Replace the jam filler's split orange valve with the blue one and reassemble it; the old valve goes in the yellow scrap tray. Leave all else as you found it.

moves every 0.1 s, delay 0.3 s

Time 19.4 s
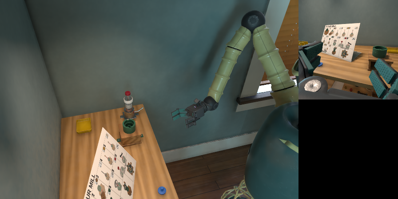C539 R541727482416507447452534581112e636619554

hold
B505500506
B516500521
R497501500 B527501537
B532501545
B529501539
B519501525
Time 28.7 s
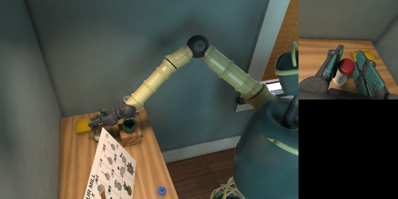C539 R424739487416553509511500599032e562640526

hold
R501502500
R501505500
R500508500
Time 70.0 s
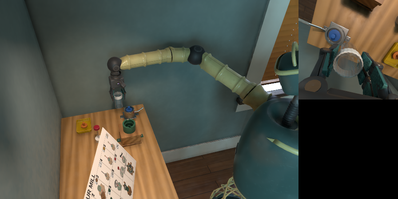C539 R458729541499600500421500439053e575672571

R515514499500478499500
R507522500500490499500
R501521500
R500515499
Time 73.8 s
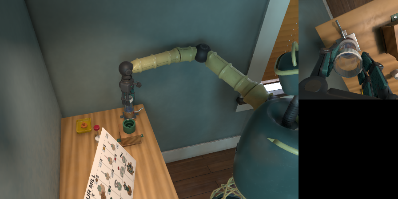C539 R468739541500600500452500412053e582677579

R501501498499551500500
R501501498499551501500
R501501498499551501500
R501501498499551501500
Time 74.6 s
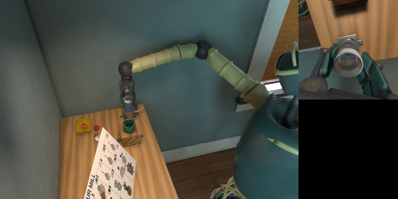C539 R468739540501600500412501548053e582669576

R502500498500551501500
R502500498500552501500
R502500498500551501500
R502500498500551501500
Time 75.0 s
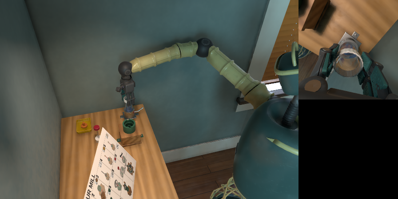C539 R468739541501600500462500592053e582664574

R502500498500551500500
R502500498500551500500e501490495
R502500498500552500500
R502500498500551501500
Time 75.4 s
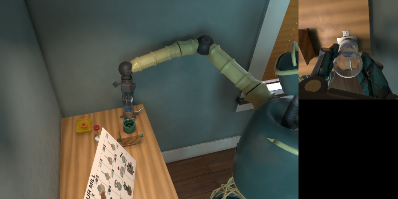C539 R468739541500600500546500589053e582658571

R502500498499551501500
R502500498499551501500
R502500498500551501500
R501500498500552501500
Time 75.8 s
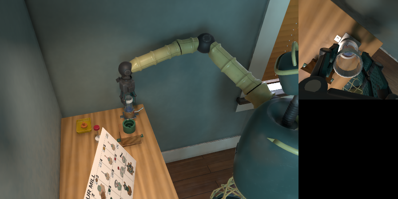C539 R468739541501600500595499531053e582653567

R501500498500550501500
R501500498500539501500
R501500498500527501515
hold
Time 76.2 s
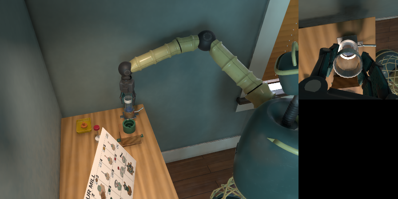C539 R468739541501600500590499456053e581647562

R501499499501501501500
R500499500500489501500
R500500500500478500500
R500501500500466500500
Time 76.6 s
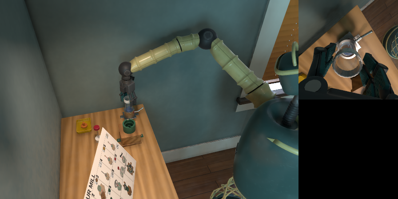C539 R468740540500600500578500437069e581645560

R500500499501455500500
R500500499501451500500
R500500500500450500500
R500500500500450500500
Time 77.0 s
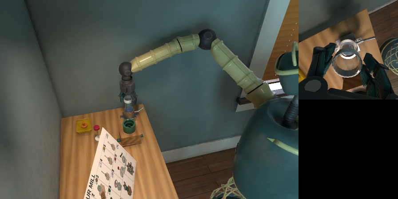C539 R468740540500600500598500482069e582649565

R500500499500450500500
R500499499501451500500
R500500499501451499500
R500500500500450499500
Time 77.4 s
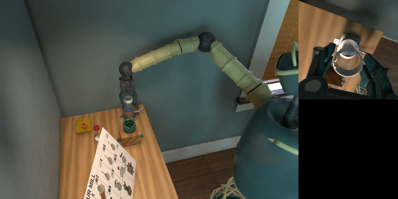C539 R468740540500600500588500547069e582656570

R500501500500450500500
R500500500500450500500
R500500499500451500500
R500500499500451500500
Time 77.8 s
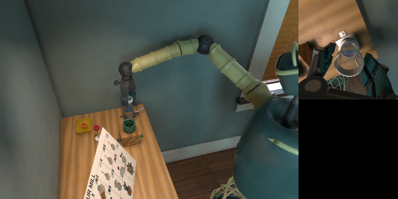C539 R468740540500600500522500598069e583662573

R500500500501450500500
R501500500501450500500
R500500500500450500500
R500499499500450500500
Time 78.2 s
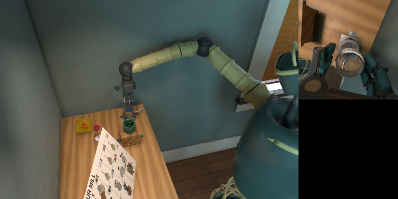C539 R468739540500600500457500590069e582666575

R500501499501450500500
R500500499501450499500
R500500499500450499500
R500500499500450500500
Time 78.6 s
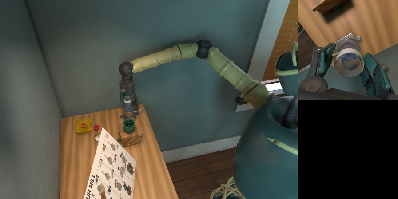C539 R468740540500600500406500535069e583671577

R500500500500451500500
R500499500501451500500
R500500500501452500500
R500500499500461500500
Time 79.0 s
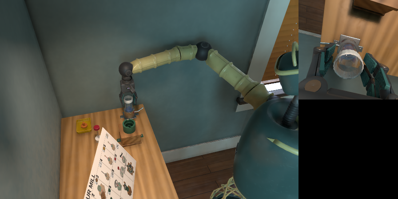C539 R468740540500600500412500452069e582675578

R500500500500473500460
R500500500500485500460
R500500499500493500460
R500500499500496500490
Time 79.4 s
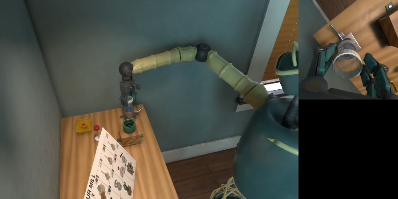C539 R468740540500600500454500411062e582677579

R500500499500496500490
R500500499500498500490
hold
hold
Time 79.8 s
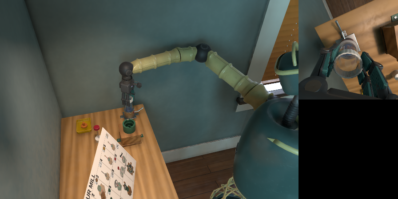C539 R468740540500600500462500407053e582677579

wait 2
R500500499500512500500
R500500499500525500500
R500500499500536500500
R500500499500545500500
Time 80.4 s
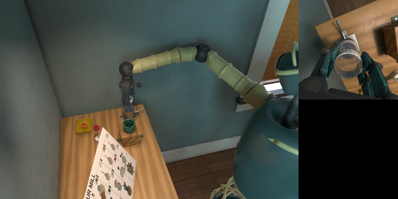C539 R468740540500600500451500413053e582677579

R500500499500549500500e500495498
R500500499499550500500
R501500499499550500500
R501500500499549500500
